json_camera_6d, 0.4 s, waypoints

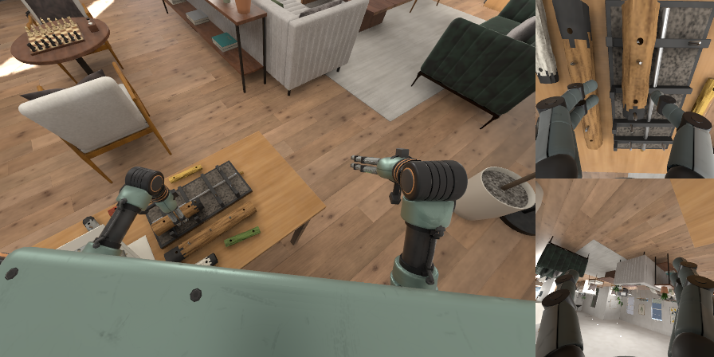R 325 -47 568, 19 -22 96, -98 -2 19, 126, tips 0 -75 146, 12 74 147, -12 74 147. L -336 124 752, 0 51 86, -56 -72 42, 74, tips 0 46 146, 12 -46 147, -12 -45 147. Base. Camera 847, 0 -50 -87
{"right": {"position": [0.325, -0.047, 0.568], "rotation": [0.027, 0.976, 0.214, -0.981, -0.016, 0.194], "gripper": 0.126, "thumb": [0.000, -0.075, 0.146], "index": [0.012, 0.074, 0.147], "middle": [-0.012, 0.074, 0.147]}, "left": {"position": [-0.336, 0.124, 0.752], "rotation": [-0.830, 0.481, -0.283, -0.558, -0.716, 0.418], "gripper": 0.074, "thumb": [0.000, 0.046, 0.146], "index": [0.012, -0.046, 0.147], "middle": [-0.012, -0.045, 0.147]}, "base": [0.000, 0.000, 0.000]}

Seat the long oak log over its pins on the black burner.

{"right": {"position": [0.325, -0.047, 0.568], "rotation": [0.025, 0.976, 0.214, -0.981, -0.017, 0.193], "gripper": 0.126, "thumb": [0.000, -0.075, 0.146], "index": [0.012, 0.074, 0.147], "middle": [-0.012, 0.074, 0.147]}, "left": {"position": [-0.246, 0.160, 0.743], "rotation": [-0.809, 0.510, -0.292, -0.588, -0.699, 0.407], "gripper": 0.081, "thumb": [0.000, 0.049, 0.145], "index": [0.012, -0.049, 0.147], "middle": [-0.012, -0.049, 0.147]}, "base": [0.000, 0.000, 0.000]}
